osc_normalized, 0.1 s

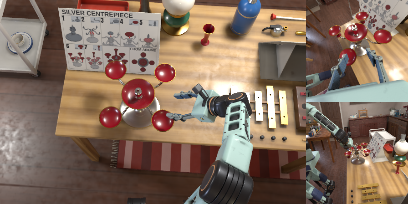R 482 -6 243, 22 64 -74, 95 -30 3, 69. Base. Camera 69 57 1381, 35 2 -94, 7 -100 1

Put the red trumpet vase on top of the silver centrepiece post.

[0.124, -0.043, -0.002, -0.033, 0.018, -0.119, 0.19, 0.000, 0.000, 0.000]
